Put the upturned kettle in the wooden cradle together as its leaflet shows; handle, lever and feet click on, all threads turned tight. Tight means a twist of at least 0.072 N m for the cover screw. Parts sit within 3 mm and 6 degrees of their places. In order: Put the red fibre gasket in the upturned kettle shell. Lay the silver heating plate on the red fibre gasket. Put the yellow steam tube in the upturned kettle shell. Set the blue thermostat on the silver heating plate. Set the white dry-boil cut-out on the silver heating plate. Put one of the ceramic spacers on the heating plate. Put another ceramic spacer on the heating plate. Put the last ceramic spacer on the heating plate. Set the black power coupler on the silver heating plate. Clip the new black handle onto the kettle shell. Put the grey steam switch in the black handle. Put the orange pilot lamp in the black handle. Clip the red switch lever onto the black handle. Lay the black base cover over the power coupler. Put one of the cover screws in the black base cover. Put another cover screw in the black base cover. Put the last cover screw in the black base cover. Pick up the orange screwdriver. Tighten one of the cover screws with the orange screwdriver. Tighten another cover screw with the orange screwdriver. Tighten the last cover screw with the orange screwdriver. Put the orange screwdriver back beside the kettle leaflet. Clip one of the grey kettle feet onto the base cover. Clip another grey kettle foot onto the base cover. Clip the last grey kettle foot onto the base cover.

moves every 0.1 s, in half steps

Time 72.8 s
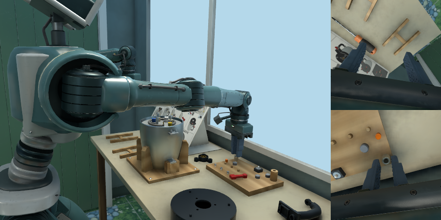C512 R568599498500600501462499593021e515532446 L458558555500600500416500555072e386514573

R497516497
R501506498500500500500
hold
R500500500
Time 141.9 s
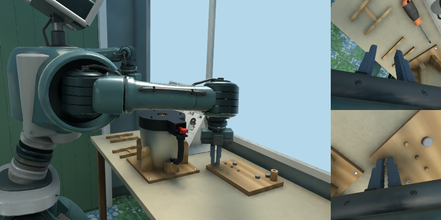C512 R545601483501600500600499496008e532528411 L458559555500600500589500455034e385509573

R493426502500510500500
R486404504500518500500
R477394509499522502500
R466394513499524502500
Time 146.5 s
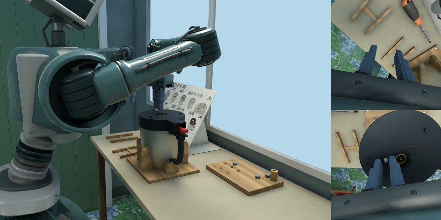C512 R494553498500600500568500427015e522497427 L458559555500600500589500455034e385509573

R555472481500490500500
R583486470500488500500
R602502463500490500500
R607522459498490499500
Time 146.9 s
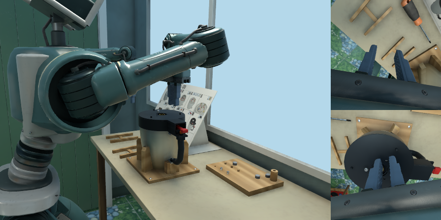C512 R510549492500600501573501432015e526498418 L458559555500600500589500455034e385509573

R606540461498490499500
R599558463500490500500
R591570464501490498500
R582580464501492498500
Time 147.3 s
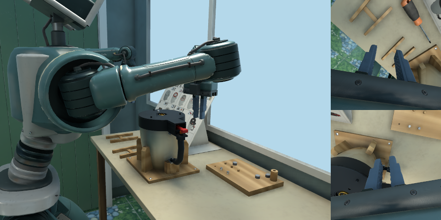C512 R532561484500600500578500438015e531506408 L458559555500600500589500455034e385509573

R574590468500492500500
R566598472500492500500
R553600477500492497500
R540600481500492497500
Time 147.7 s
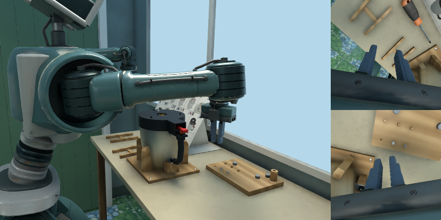C512 R546582477500600500582500443015e533518403 L458559555500600500589500455034e385509573

R526588488500492500500
R515562494
R506536500501498498500e500510506
R500516500
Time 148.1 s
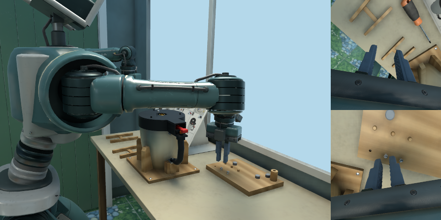C512 R550596475500600500584500446015e533524404 L458559555500600500589500455034e385510573

hold
hold
hold
R500508500
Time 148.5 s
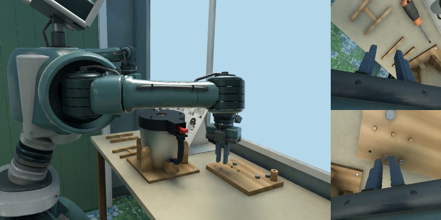C512 R550597475501600500584500446015e533524404 L458558555500600500589500455034e385510573

R500516500
R498522499499500502500
R500524500
R500520500
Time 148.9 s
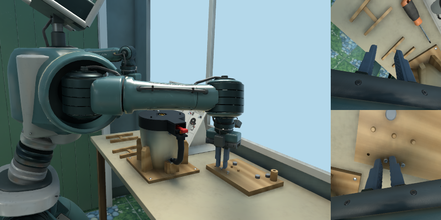C512 R550601475500600500584500446015e533526404 L458559555500600500589500455034e385510573

R500514500
hold
hold
hold
R500500500500500500485
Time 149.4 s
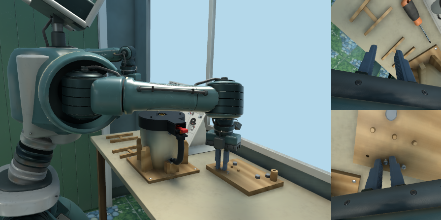C512 R549603475500600500584500446015e533527405 L458559555500600500589500455034e385510573

hold
hold
hold
R500492500
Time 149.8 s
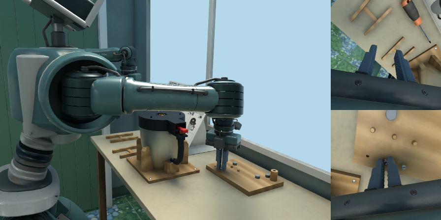C512 R549602475500600500584500446008e533527405 L458559555500600500589500455034e385510573

R500478500
R496454502500498500500
R486426504500494500500
R471406510500492500500
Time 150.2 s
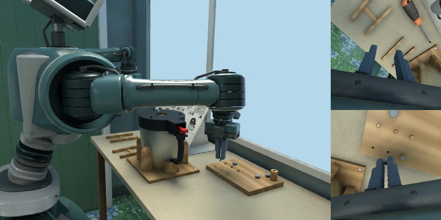C512 R548590476500600500586500448008e533523403 L458559555500600500589500455034e385510573

R454400514500492500500
R445400516500490500500
R441400518499490502500
R436402517499490502500
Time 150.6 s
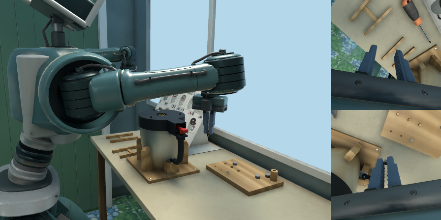C512 R536568480500600500589500455008e532512404 L458559555500600500589500455034e385510573

R433406517500490500500
R428414520500488500500
R417428527499488502500
R409452533499488502500e482462543
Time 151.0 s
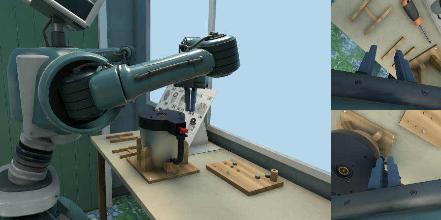C512 R519551485500600500593500462008e529502409 L458559555500600500589500455034e385510573

R409478536500488500500
R426498529500490500500
R452514520500492500500
R475514511502494501500
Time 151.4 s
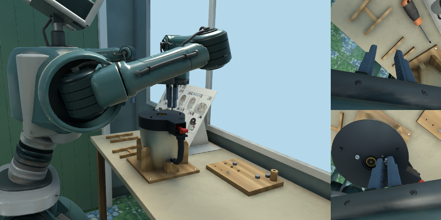C512 R505551490501600500595499469008e526499418 L458559555500600500589500455034e385509573

R492508504
R499502502
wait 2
R500502500
R500506500497498500500
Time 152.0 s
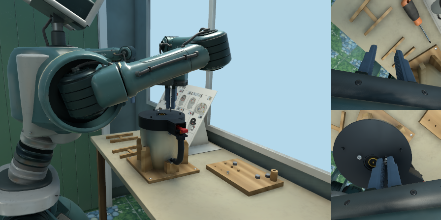C512 R504551491500600500595500470008e526499418 L458559555500600500589500455034e385509573

R500508500
R502510501
R500510500
R500510500
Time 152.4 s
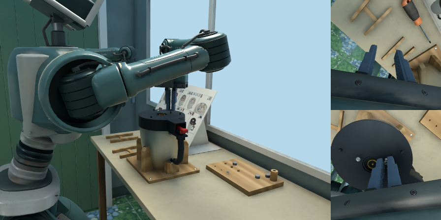C512 R505554491500600499596500471008e527500419 L458559555500600500589500455034e385509573

R500510500
R500512500
R500512500
R502512501
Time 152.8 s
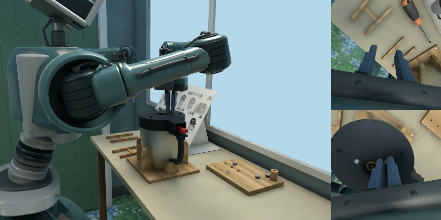C512 R504556491500600499596500471008e527502419 L458559555500600500589500455034e385509573

R500508500
R500500500
hold
hold
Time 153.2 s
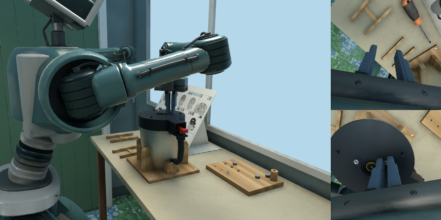C512 R505556491500600499596500471008e527502419 L458559555500600500589500455034e385509573

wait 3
R500500500500500500510
R499500502500500500507
hold
hold
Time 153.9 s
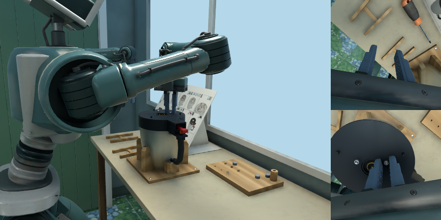C512 R504556491500600499596500471015e527502419 L458559555500600500589500455034e385509573

R500498500
R500484500
R504470498
R519468493
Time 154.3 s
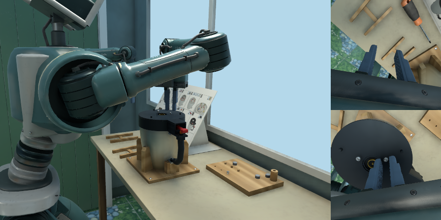C512 R505552491500600499596500471015e527500419 L458559555500600500589500455034e385509573

R541476482
R568498469
R592522459
R600546456
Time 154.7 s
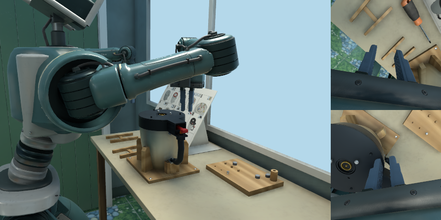C512 R521554484500600499596500471015e529502411 L458559555500600500589500455034e385509573

R597564456
R590578458501502498500
R583586460
R578592463
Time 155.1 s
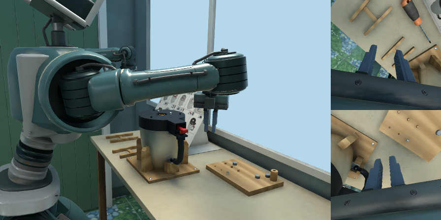C512 R540571475500600500595500470015e533512400 L458558555500600500589500455034e385509573

R571598465
R563600469
R552596473
R533572483
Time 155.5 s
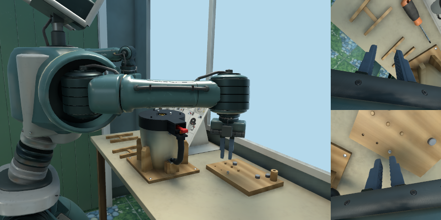C512 R553592468500600499595500470015e533522397 L458559555500600500589500455034e385509573

R515548492e500516500
R506522500
hold
R500498500
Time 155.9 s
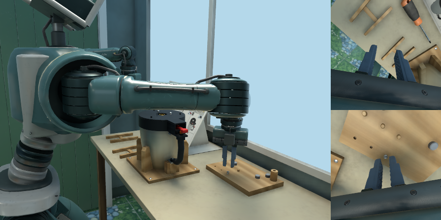C512 R554596468500600499595499470015e533525397 L458559555500600500589500455034e385510573

hold
R500500500
hold
R499504502
R499512502500502500500
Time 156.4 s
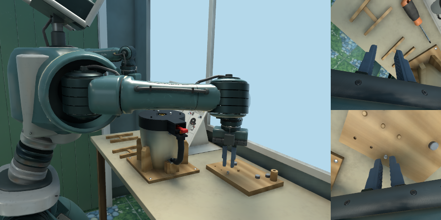C512 R554597468500600500595499470015e533525397 L458559555500600500589500455034e385510573

R500522500
R500526500
R500524500
R500518500
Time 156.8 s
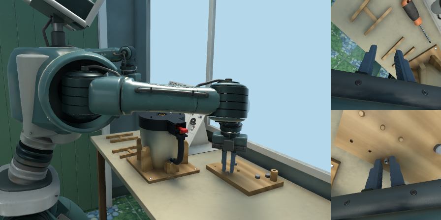C512 R554602468500600499595499469015e533527398 L458559555500600500589500455034e385510573

R500512500
hold
hold
hold
R500500500500500500485
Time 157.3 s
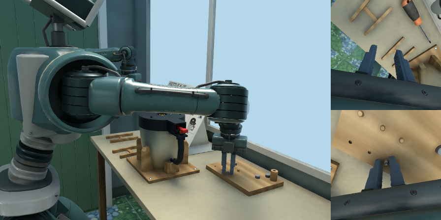C512 R553603468500600500595499469014e533528398 L458559555500600500589500455034e385510573

hold
hold
hold
R500492500
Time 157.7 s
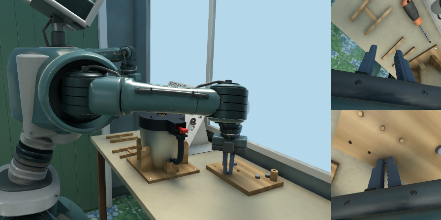C512 R553603468500600499595499469008e533528398 L458559555500600500589500455034e385510573

R500478500
R494452500
R486424504
R471406507
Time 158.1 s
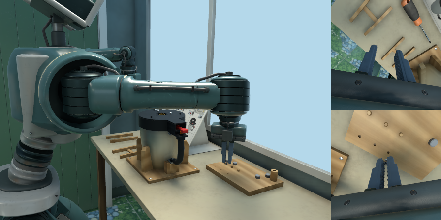C512 R552590468501600500595499469008e533523396 L458559555500600500589500455034e385510573

R453400513
R439400517
R431406517499498502500
R425412521e494452513
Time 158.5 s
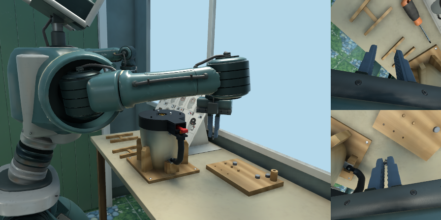C512 R538569472501600500595499470008e533513396 L458559555500600500589500455034e385510573

R421418522e492450519
R414424525
R406432525
R402444527
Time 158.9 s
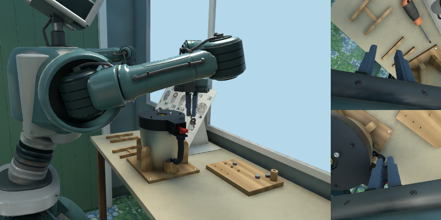C512 R519553477501600500595499470008e531503402 L458559555500600500589500455034e385509573

R397456529
R396474530
R399496530
R420512524
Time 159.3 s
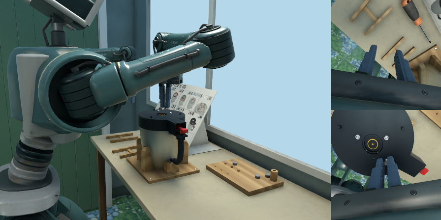C512 R497549484501600499595499470008e527498413 L458559555500600500589500455034e385509573

R450518516
R476516506
R493510502502498501500
hold
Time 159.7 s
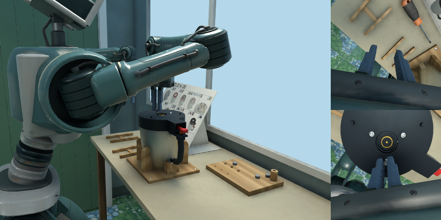C512 R492552485500600500596500470008e526498418 L458559555500600500589500455034e385509573

hold
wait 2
R501504498
R501508498
R500510500
